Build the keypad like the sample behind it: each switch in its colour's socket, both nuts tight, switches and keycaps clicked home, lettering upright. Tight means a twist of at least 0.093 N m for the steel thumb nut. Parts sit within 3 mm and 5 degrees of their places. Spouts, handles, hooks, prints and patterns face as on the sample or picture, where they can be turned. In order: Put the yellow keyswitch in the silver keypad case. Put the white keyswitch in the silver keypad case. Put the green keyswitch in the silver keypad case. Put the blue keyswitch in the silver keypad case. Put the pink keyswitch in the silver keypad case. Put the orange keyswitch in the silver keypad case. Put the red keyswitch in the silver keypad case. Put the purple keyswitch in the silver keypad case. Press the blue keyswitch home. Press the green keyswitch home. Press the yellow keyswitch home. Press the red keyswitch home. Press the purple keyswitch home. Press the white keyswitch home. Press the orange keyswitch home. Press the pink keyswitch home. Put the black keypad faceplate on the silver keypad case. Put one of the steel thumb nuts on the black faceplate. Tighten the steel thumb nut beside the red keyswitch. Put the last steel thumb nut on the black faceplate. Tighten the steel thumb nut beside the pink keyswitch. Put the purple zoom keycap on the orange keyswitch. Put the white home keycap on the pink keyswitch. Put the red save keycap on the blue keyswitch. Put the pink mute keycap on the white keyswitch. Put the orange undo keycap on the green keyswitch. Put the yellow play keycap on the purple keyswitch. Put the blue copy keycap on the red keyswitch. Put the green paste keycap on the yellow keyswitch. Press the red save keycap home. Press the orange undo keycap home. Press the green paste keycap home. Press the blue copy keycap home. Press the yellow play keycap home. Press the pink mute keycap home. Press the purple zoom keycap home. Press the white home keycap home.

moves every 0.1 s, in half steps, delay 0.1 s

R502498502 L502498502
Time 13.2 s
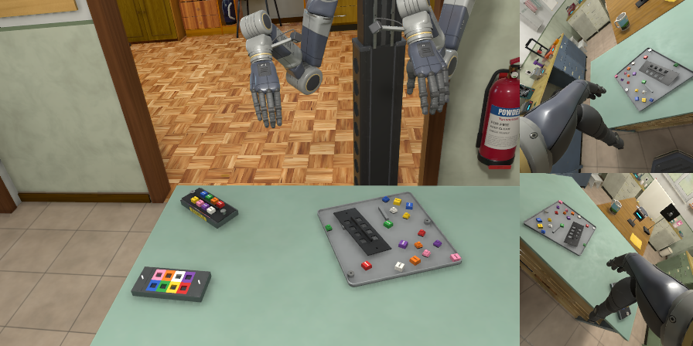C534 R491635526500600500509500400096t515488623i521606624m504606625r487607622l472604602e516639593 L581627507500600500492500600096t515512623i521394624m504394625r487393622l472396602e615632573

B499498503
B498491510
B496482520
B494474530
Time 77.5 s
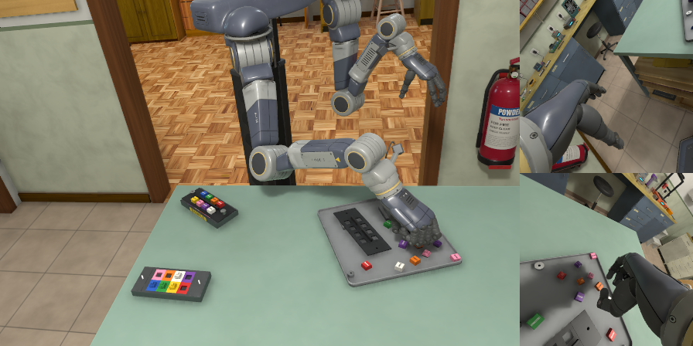C534 R566681436500600500580500439010t517529607i518565608m506544574r490541566l478540559e488655496 L602658569500600500427500569096t515512623i521394624m504394625r487393622l472396602e553673610

R512526501
hold
R498502500
hold
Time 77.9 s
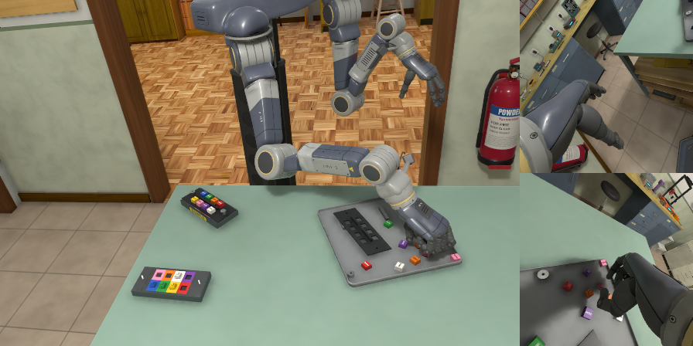C534 R570686436500600500581500442010t517529607i518565608m506544574r490541566l478540559e489655496 L602658569500600500427500569096t515512623i521394624m504394625r487393622l472396602e553673610

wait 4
R498498502
hold
hold
R500502502500494500500
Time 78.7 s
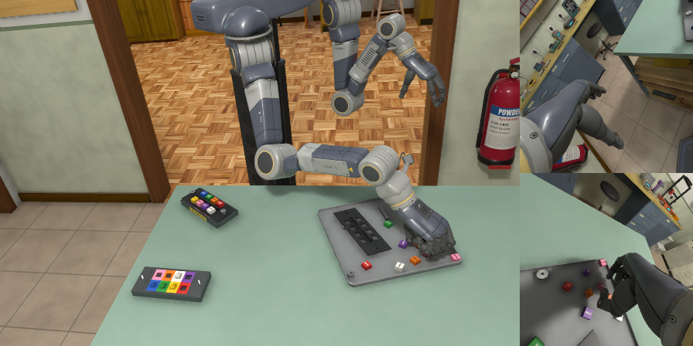C534 R570686436500600500581500442010t517529607i518565608m506544574r490541566l478540559e489655496 L602658569500600500427500569096t515512623i521394624m504394625r487393622l472396602e553673610

R500508502500490500500
R498516502500492500500
R498522502498494500500
R500520502
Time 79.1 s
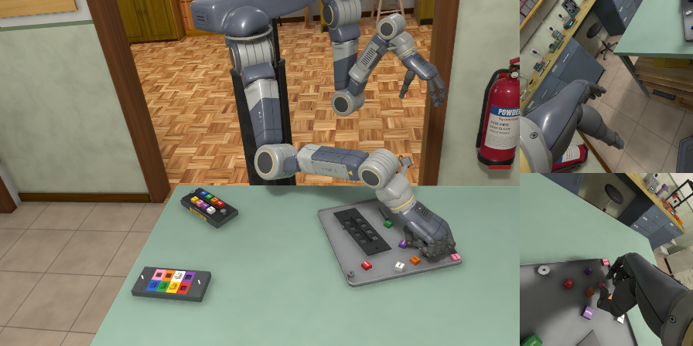C534 R570689436500600500584500446010t517529607i518565608m506544574r490541566l478540559e489656497 L602658569500600500427500569096t515512623i521394624m504394625r487393622l472396602e553673610

R500512502e496498496
hold
hold
hold
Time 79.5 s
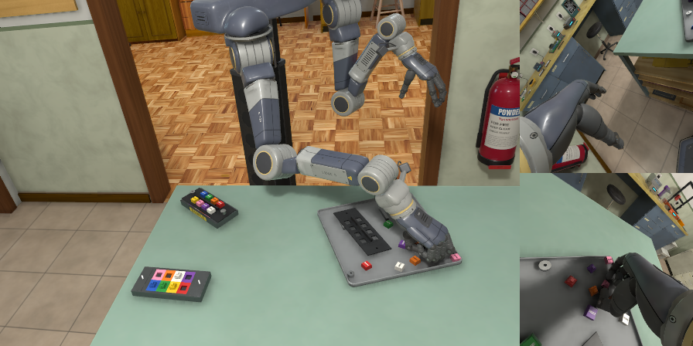C534 R570692436500600500585500447010t517529607i518565608m506544574r490541566l478540559e488656496 L602658569500600500427500569096t515512623i521394624m504394625r487393622l472396602e553673610

Rt500506499i500495500
hold
hold
Rt500502500i501495500
Rt500498500i500499500
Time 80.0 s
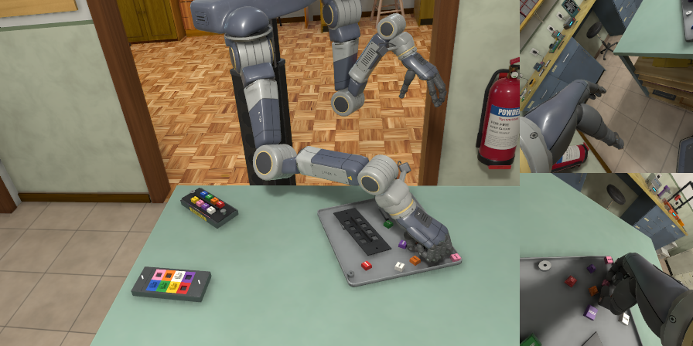C534 R570692436500600500585500447003t517534606i518560608m506544574r490541566l478540559e488656496 L602658569500600500427500569096t515512623i521394624m504394625r487393622l472396602e553673610

R498500502t500499499i500498499m500500499
Rt501502497i501496497m500500497r500500497l501500498
Rt501506497i501493497
Rm500500497l501501497
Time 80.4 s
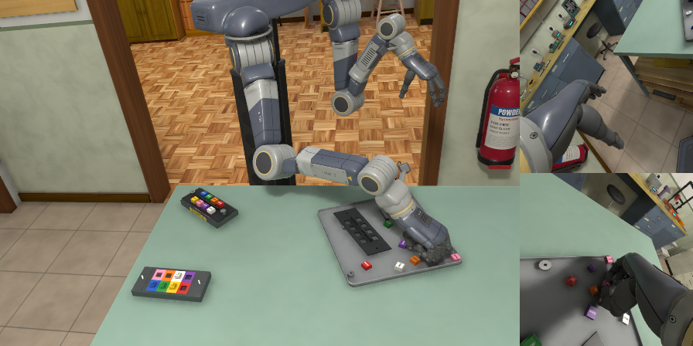C534 R570692436500600500585500447004t518533606i518559607m506544572r490541564l479540558e488656496 L602658569500600500427500569096t515512623i521394624m504394625r487393622l472396602e553673610

Rm500500497r500500497
Rm500500497l501500498
Rm500500497r500500497l500500498
Rm500500497r500500497l500500498
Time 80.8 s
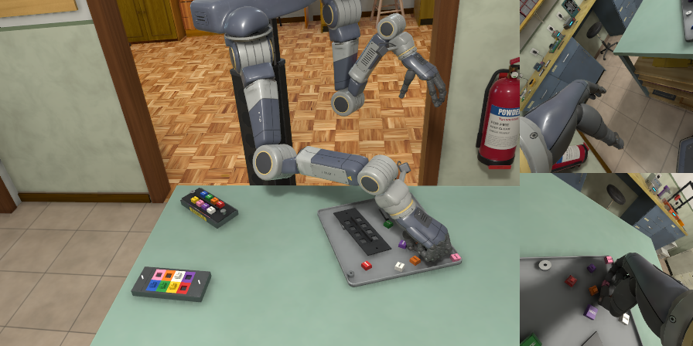C534 R570692436500600500585500447003t518533606i518559608m506544568r490541561l479540556e488656496 L602658569500600500427500569096t515512623i521394624m504394625r487393622l472396602e553673610

R500494502
R500486502m500500497r500501497l500501498
R488464501500506500500
R466440500502516500500
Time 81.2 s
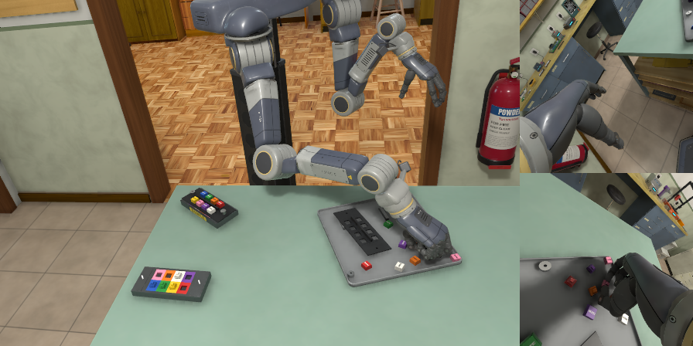C534 R570690436500600500585500447003t518533606i518559608m506544565r490541558l479541553e488655496 L602658569500600500427500569096t515512623i521394624m504394625r487393622l472396602e553673610

R434434503504532500500m500501498r499501499l500501498
R400448503504550500500
R380468502504560500500
R374486503506564500500
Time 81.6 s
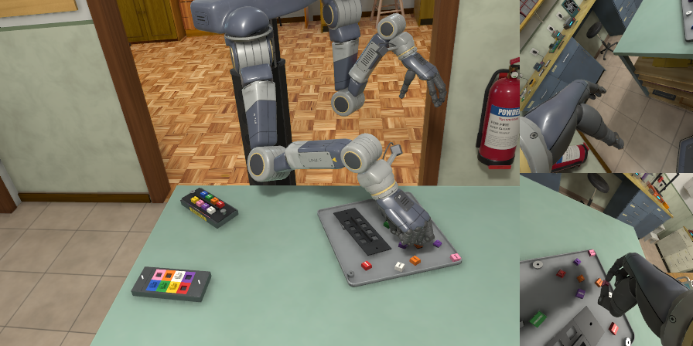C534 R549677436501600502561501420004t518533606i518559608m506545563r490542556l478542551e481660502 L602658569500600500427500569096t515512623i521394624m504394625r487393622l472396602e553673610

R372496503506564500500
R370500503506566500500
R370500503506566500500
R370500503506564500500
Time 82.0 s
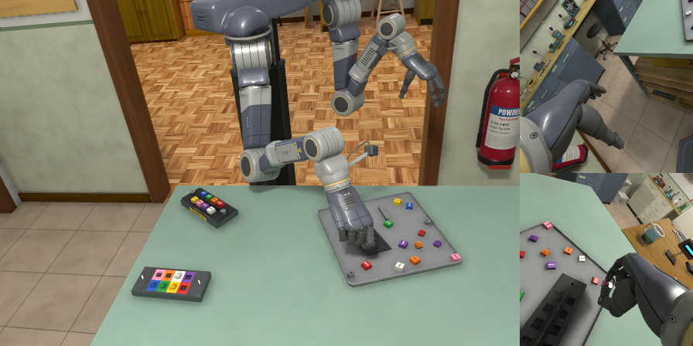C534 R525676436504600505521504402004t518533606i518559608m506545563r490542556l478542551e475666512 L602658569500600500427500569096t515512623i521394624m504394625r487393622l472396602e553673610

R370500503504564498500
R370502503504566498500e484508523
R370500503504566498500
R370500503504566496500
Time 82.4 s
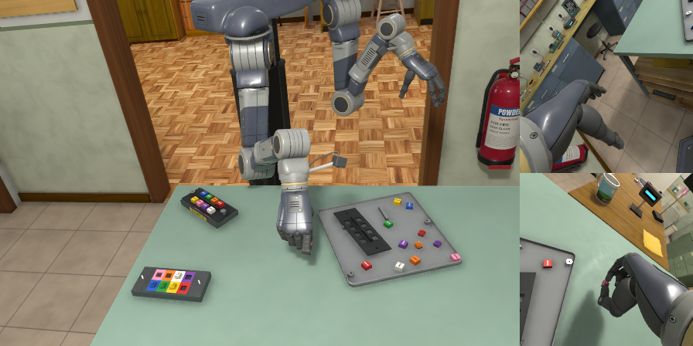C534 R496677436510599505472507404004t518533606i518559608m506545563r490542556l478542551e472669518 L602658569500600500427500569096t515512623i521394624m504394625r487393622l472396602e553673610

R370500505502564496500
R370500505502564498500
R370500505502566496500
R372498503500564496500t499505497r500501499
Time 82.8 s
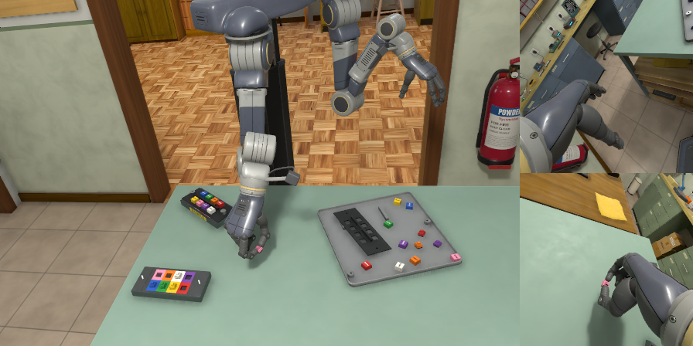C534 R468677436515599500430510430004t518533606i518559608m506545563r490542556l478542551e470668518 L602658569500600500427500569096t515512623i521394624m504394625r487393622l472396602e553673610

R372500505500564496500
R374498505498564496500e472486476
R374498507498564498500
R374500507498564498500
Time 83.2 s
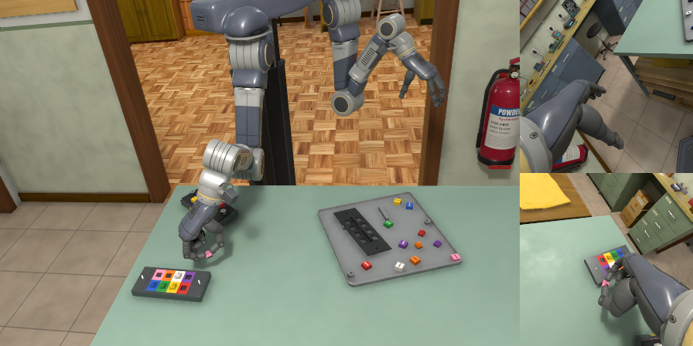C534 R439677436517598491405514472004t517533606i518559608m506545563r490543556l478542551e465665512 L602658569500600500427500569096t515512623i521394624m504394625r487393622l472396602e553673610

R386510506496558498500
R408526504496548498500
R440532504498532500500
R474526502500514500500
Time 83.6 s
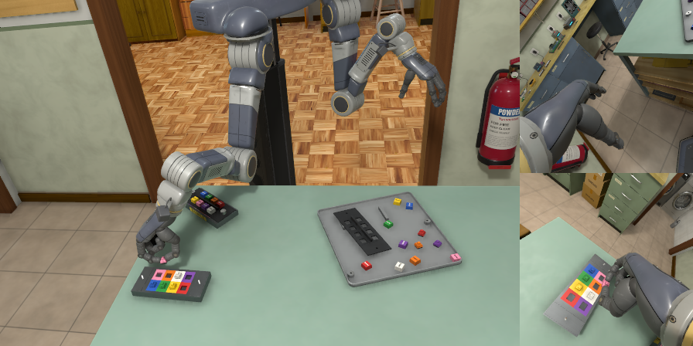C534 R416681436514598483402516512004t517533606i518559608m506545563r490543556l478542551e461662508 L602658569500600500427500569096t515512623i521394624m504394625r487393622l472396602e553673610

R492514503
R500504502498500502500
hold
hold
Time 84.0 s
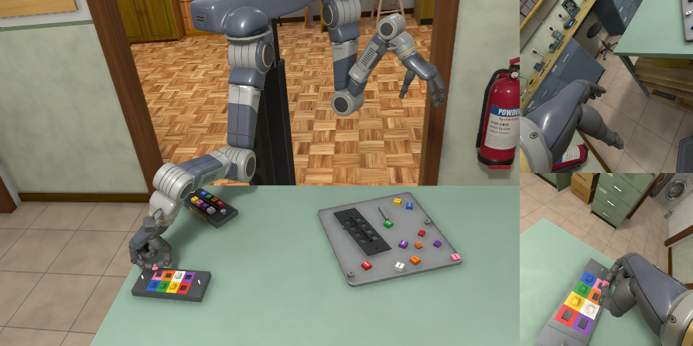C534 R414684436512598482402515515004t517533606i518559608m506545563r490543556l478542551e461662508 L602658569500600500427500569096t515512623i521394624m504394625r487393622l472396602e553673610

hold
hold
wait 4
R500500502500504500500
R500504500500508500500
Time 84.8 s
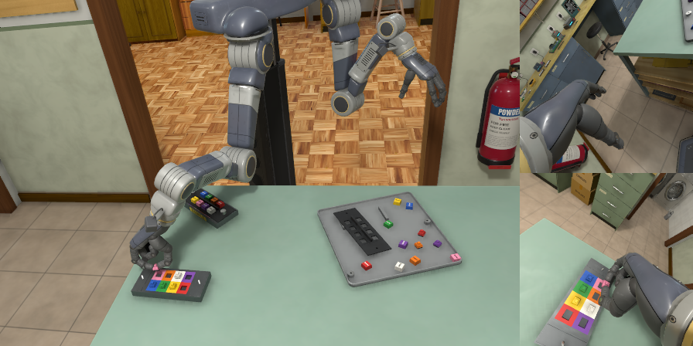C534 R414684436512598482402515515004t517533606i518559608m506545563r490543556l478542551e461662508 L602658569500600500427500569096t515512623i521394624m504394625r487393622l472396602e553673610

R500510500500508500500
R502514502500506500500
R500514502
R500512502
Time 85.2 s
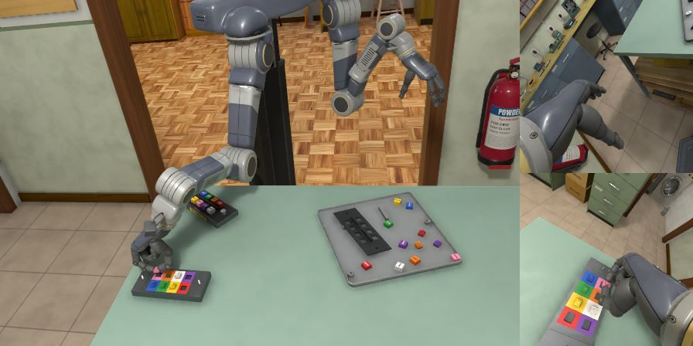C534 R414687436511598482403515520004t517533606i518559608m506545563r490543556l478542551e462662508 L602658569500600500427500569096t515512623i521394624m504394625r487393622l472396602e553673610

R498506504
R498502506
R498500504502500502500
R500500504506500504500
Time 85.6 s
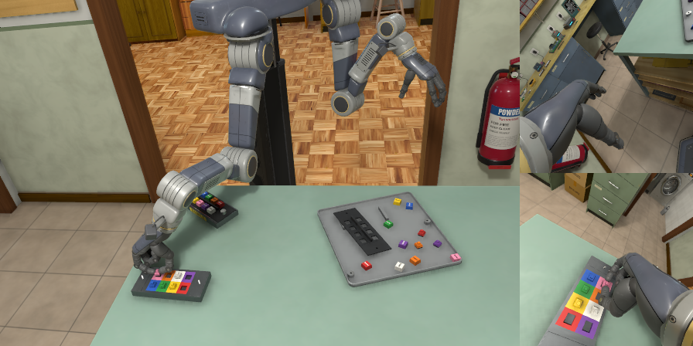C534 R414688436511598482403515520004t517533606i518559608m506545563r490543556l478542551e462662508 L602658569500600500427500569096t515512623i521394624m504394625r487393622l472396602e553673610

R502500502517500509500
R502500500525500516500
R502500500523500514500
R502498500515500509500
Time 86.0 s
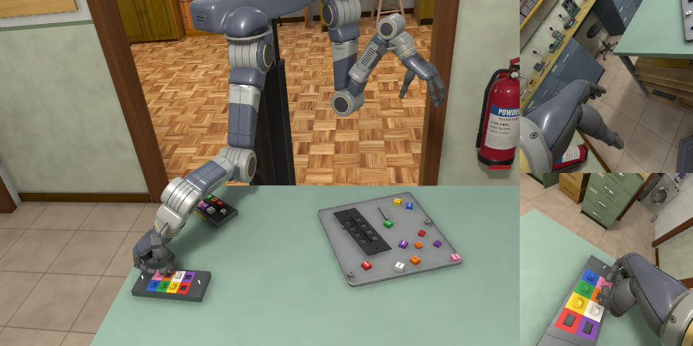C534 R414689436502600496402503521003t517533606i518558608m506545563r490543556l478542551e461660504 L602658569500600500427500569096t515512623i521394624m504394625r487393622l472396602e553673610

hold
R500500500500500502500
hold
R500500502500500500500
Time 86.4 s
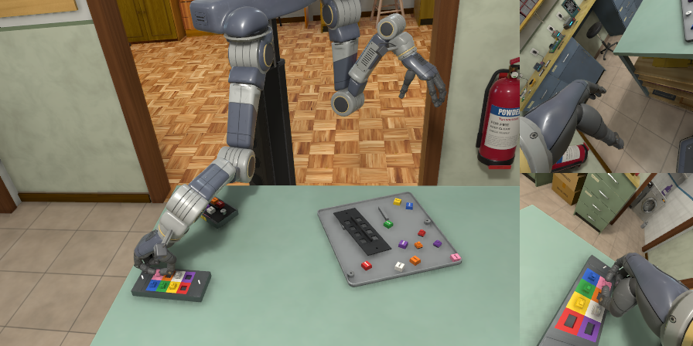C534 R414689436499600500402499522003t517534606i518559608m506545563r490543556l478542551e461659503 L602658569500600500427500569096t515512623i521394624m504394625r487393622l472396602e553673610

Rt500503499i501495497
Rt500501500i500498499
Rt500499500i500501500
R500498502t500497500i500502500
